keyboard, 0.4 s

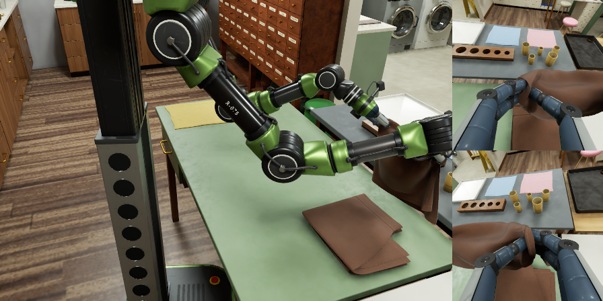R 569 551 888, 61 68 40, 47 10 -88, 0, tips 0 -7 143, 12 9 146, -12 8 145. L 494 551 1061, 74 64 19, 26 -2 -96, 0, tips 0 7 142, 12 -8 145, -12 -9 145. Base. Camera 1687, 0 52 85, 100 0 0

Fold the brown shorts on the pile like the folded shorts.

R> d15 f2 w5 L> d17 f1 w5
